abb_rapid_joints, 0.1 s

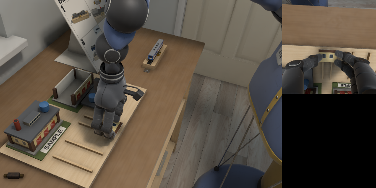R joints 116 9 -108 109 -69 19 118, 642 123 49, 1 0 -100, 32 95 0, 36, tips 0 -32 177, 15 27 178, -15 27 178. Torso joints 499. Camera 562 670 667, 0 -74 -67, -100 -6 6
MoveAbsJ [115.6,8.9,-107.9,108.6,-69.1,18.8,118.1], vmax, fine, tool0;
g_MoveTo 36.5;
Set_thumb [0.0,-31.6,176.6];
Set_index [15.2,27.3,178.1];
Set_middle [-15.2,27.5,178.1];
Set_torso [498.5];

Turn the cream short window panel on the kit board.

MoveAbsJ [115.4,8.8,-108.0,108.6,-69.0,18.5,118.1], vmax, fine, tool0;
g_MoveTo 21.9;
Set_thumb [0.0,-23.4,173.9];
Set_index [15.2,21.0,176.3];
Set_middle [-15.2,22.1,176.8];
